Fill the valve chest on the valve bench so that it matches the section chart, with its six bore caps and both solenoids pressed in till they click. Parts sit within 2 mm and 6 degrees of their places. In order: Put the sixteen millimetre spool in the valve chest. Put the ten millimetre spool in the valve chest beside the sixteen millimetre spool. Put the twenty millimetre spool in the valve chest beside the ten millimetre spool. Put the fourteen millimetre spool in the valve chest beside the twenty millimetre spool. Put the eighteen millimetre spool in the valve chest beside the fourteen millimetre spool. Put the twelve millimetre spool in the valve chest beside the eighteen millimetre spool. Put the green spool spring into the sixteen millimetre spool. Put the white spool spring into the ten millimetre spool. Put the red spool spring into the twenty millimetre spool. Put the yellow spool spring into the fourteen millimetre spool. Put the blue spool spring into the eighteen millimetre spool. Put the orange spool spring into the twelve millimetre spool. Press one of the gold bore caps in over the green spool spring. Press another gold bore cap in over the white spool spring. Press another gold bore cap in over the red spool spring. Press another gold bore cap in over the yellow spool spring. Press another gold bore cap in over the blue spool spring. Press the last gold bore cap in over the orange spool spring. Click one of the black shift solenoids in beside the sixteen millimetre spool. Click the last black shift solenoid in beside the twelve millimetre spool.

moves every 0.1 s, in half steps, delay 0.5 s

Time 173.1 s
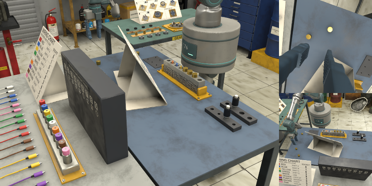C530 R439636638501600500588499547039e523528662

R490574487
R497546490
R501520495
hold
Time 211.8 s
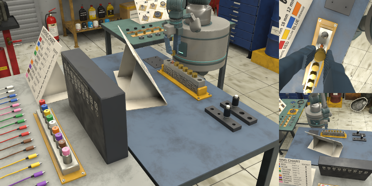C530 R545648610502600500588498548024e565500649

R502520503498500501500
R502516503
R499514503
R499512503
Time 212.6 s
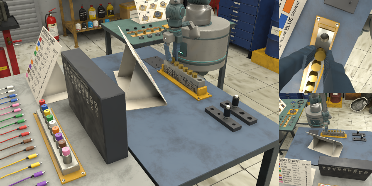C530 R545659610503600500588498548024e560506641

hold
hold
R500502504
R500496504
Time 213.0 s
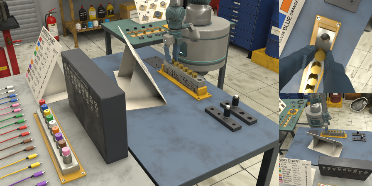C530 R545661610502600500588498548024e559508639

R500494504
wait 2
R500496504
R500498504500500500515
R500500504
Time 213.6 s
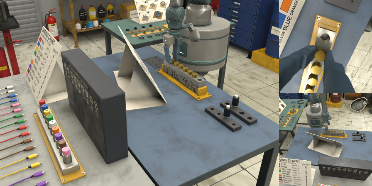C530 R545662610502600500588498548024e559508639

hold
R501498502
hold
R504498502
R507496505
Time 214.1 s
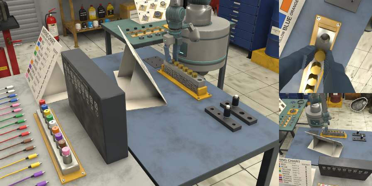C530 R545662610502600500588498548025e559508639

R506494506
R505490504
R503480501
R505470493
R512468472
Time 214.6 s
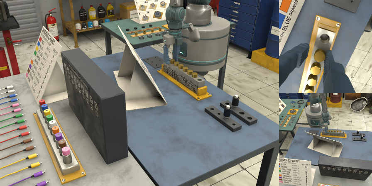C530 R545662610502600500588498548040e559508639

R521474451500500500505
R532484427
R542494407
R545498396500500500500
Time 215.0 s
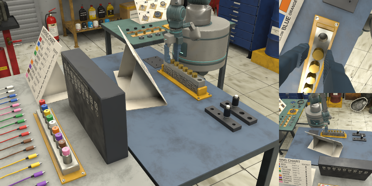C530 R546660611503600500588498548040e560507640

R545498396
R545498396
R545498396
R545498396498500501500
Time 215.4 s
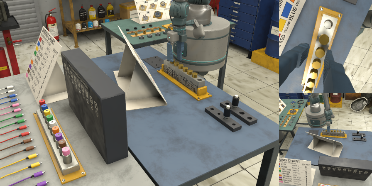C530 R549655603502600500588498548040e565506640

R546498398498500501503
R546498398
R545498396
R544498395498500501495
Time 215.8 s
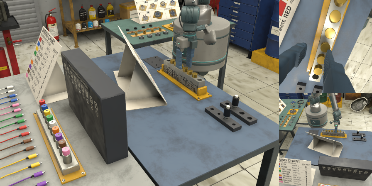C530 R560655578502600501588498547045e572511629

R545498396
R545498396
R545498396
R545498396
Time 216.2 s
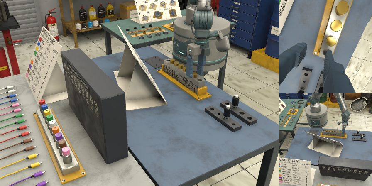C530 R568655559501600501588498547045e578520619

R546498398
R543498402497500502500
R538502409
R528508436
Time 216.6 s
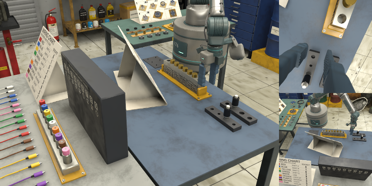C530 R579655533501600502588499547042e583533608

R515514466
R506508487
hold
hold
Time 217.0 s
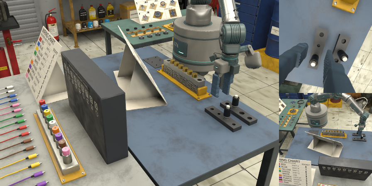C530 R589655511500600501588499547042e588552598

hold
hold
R500510504
R499526503
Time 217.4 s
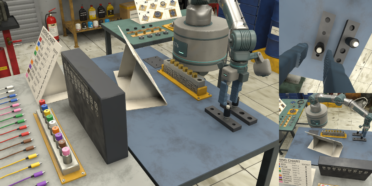C530 R593657502500600501588500547042e590567593

R500544504
R500550504
R500538504
R499520503
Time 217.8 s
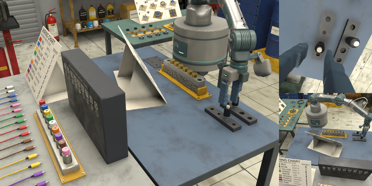C530 R593657501500600500588500547042e590567593

R499506503
R498504504
hold
hold
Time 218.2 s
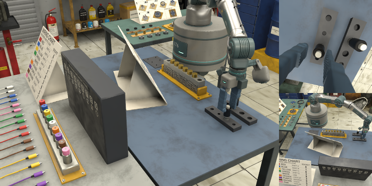C530 R593666501500600501588500547042e590572592

R502496503500500500460
R500496504500500500460
R500496504500500500460
R500496504500500500473
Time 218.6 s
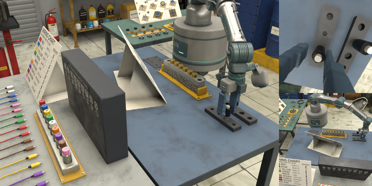C530 R592669501500600500588500547042e590575592

R500494504
R500486504
R502474503
R502468503
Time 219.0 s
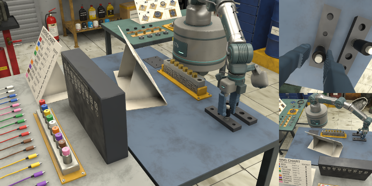C530 R592669501500600500588500547036e590576592

R501470506
R500480504
R500490504
hold
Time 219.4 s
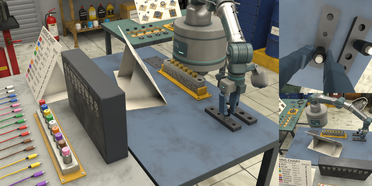C530 R592669501500600501588500547027e590575592

hold
hold
hold
R501494506
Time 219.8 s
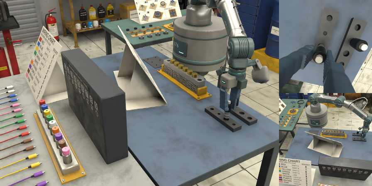C530 R592664501500600500588500547027e590572592

hold
R501494506
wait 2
R497492515
R492486530
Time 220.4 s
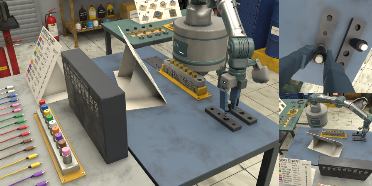C530 R592664501500600501588500547027e590572592

R484476553
R478472575
R473468589
R469466596500500500500
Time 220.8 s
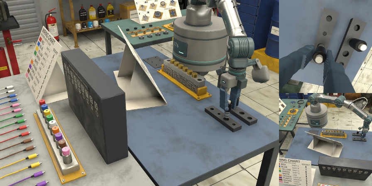C530 R592664501500600501588500547027e590571592

R470464597
R471464599
R470466597
R469466596502500499500
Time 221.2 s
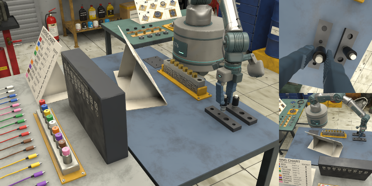C530 R590661509500600500588500547027e588554597

R469466596
R469468596
R474472584
R480480566
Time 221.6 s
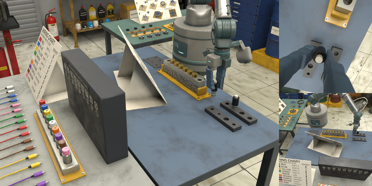C530 R582654531500600499588500547027e585533608

R487494542
R494506522
R499506510
hold
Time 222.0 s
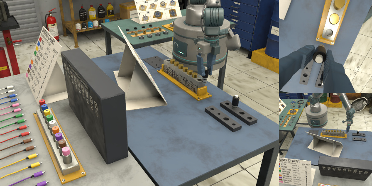C530 R576648550501600499588500547027e581518620

hold
hold
hold
hold
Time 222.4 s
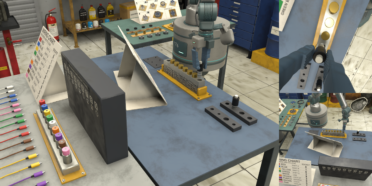C530 R573647560501600500588499547027e580514625

R500498500
hold
hold
R501496502
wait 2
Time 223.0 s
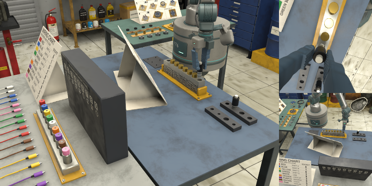C530 R572648560501600500588499547027e580514625

R504504502
R506512503503500501500
R506516503
R504516502
R500524504
R500534504
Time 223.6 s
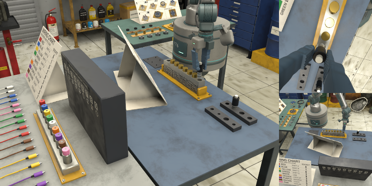C530 R572648560501600500588499547027e580514625

R499534503
R501524502
R502516503
R502510503
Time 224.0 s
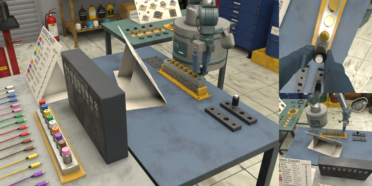C530 R573652560500600501588499547027e580516622

hold
R502508503
hold
hold
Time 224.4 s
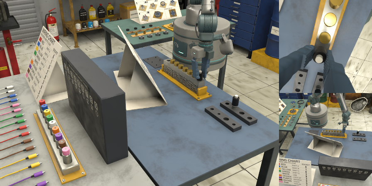C530 R573659560500600501588499547027e580520619

R502502503
R502494503
hold
R502492503
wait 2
R502496503
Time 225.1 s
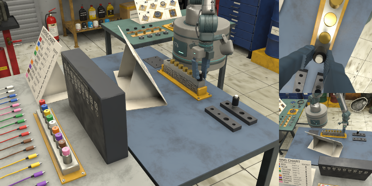C530 R573659560500600501588500547027e580520618

R502498503501500497515
hold
R502500503
hold
R499498503500500500500
hold
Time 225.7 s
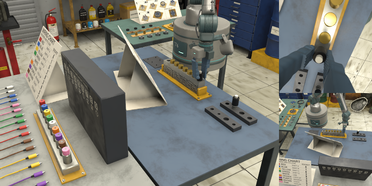C530 R573659560500600501588500547027e580520619

hold
R503498505
R506496506
R506494506
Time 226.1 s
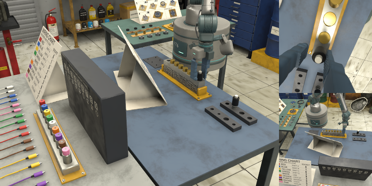C530 R573659560501600501588499547042e580520618

R505490504
R502478503
R501464502
R501450502
R504446500
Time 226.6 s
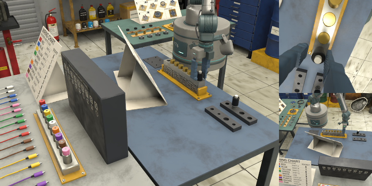C530 R574659560501600501588499547042e580520618

R509462492
R519486480
R535502460
R552508438
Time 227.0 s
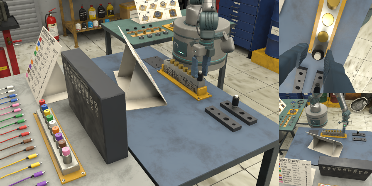C530 R574655560500600501588499547042e580518621

R566512426
R572512420498500501500
R573512417
R573512417
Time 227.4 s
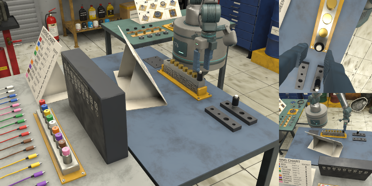C530 R576648558501600501588499547042e582515623

R569514419
R562516428
R545518449
R525518472
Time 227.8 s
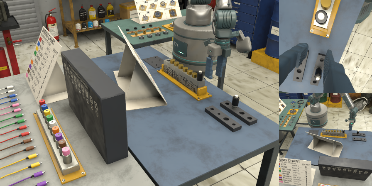C530 R589651543500600502588499547042e588524614

R508510491
R503502501497500499500
hold
hold
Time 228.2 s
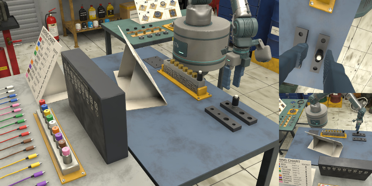C530 R602653528500600502588499547042e596538605

R501510502
R500526500
R498544501
R499550503
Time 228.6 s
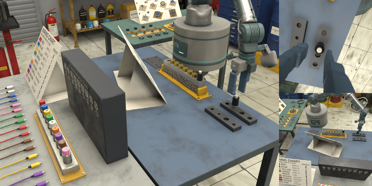C530 R607657522500600501588500547042e598543602

R500540504
R501520502
R499508503
R498502501
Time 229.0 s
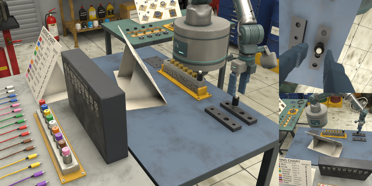C530 R607660522500600501588500547042e598545602

R498500501
R499498503
hold
R500496504498500501460
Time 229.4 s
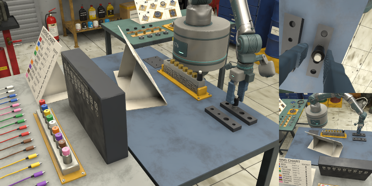C530 R607668522500600501588500547042e598550599

R501496502498500501460
R501496502500500500460
R501498502500500500461
hold
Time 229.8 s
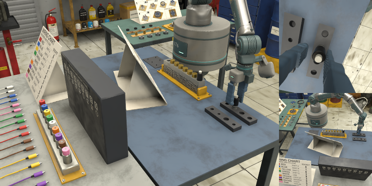C530 R606669521500600500588500547042e598550599

hold
R500492504
R500482504
R501472502
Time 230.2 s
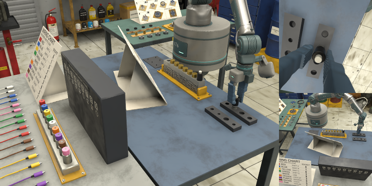C530 R606669521500600500588500547027e598550599

R501468502
R501474502
hold
hold
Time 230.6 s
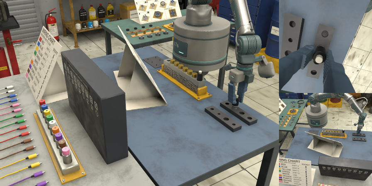C530 R606669521500600500588500547027e598550599

hold
R494486513
R485474527
R470456549
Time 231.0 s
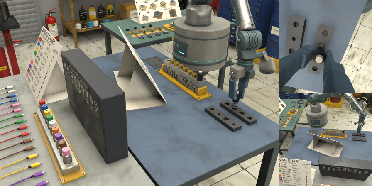C530 R606664521500600500588500547027e598547601

R458448568
R451440581
R449438584
R447436585
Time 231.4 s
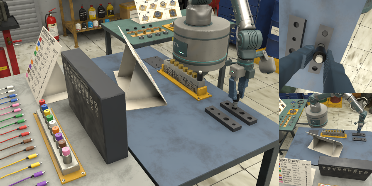C530 R606664521500600500588500547027e598546601

R446438586
R446442586
R446446586502500499500
R448460583
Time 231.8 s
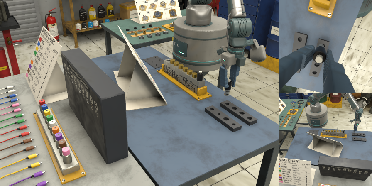C530 R598654534500600499588500547027e593530610

R450476579
R448494583
R443502590
R438506597
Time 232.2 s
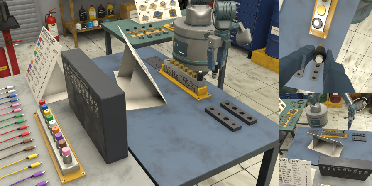C530 R586642552500600499588500547027e587514624

R439508599
R439510599
R441510598
R438510597
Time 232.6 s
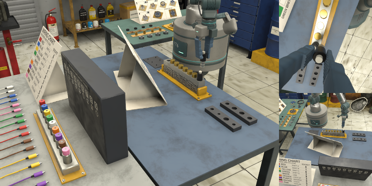C530 R575637568501600499588500547027e582505636

R438510597
R441510594
R446510588
R460510567
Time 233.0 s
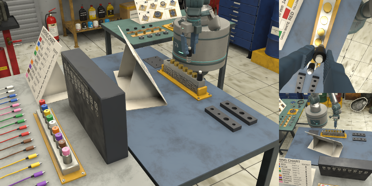C530 R561639589501600499588500547027e576500646

R474512543
R487520521
R496524509
R499516503500500500500
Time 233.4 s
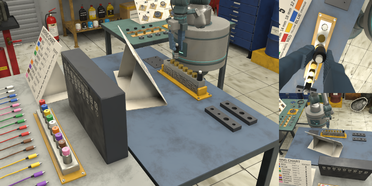C530 R548642608501600499588500547027e569497654

hold
hold
hold
R499504503
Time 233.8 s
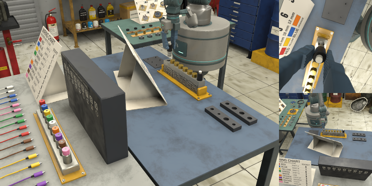C530 R542646618501600500588500547027e565497656

R497512502502500499500
R497514502
R499516503
R502526503
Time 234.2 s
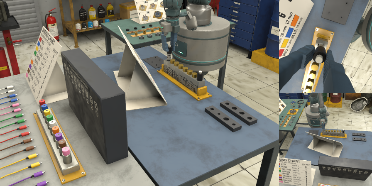C530 R541648618501600500588500547027e564498654

R500536504
R499532503
R501522502
R502514503
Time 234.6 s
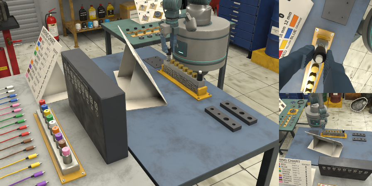C530 R541651618501600501588499547027e562500652

R502512503
hold
hold
R500502504
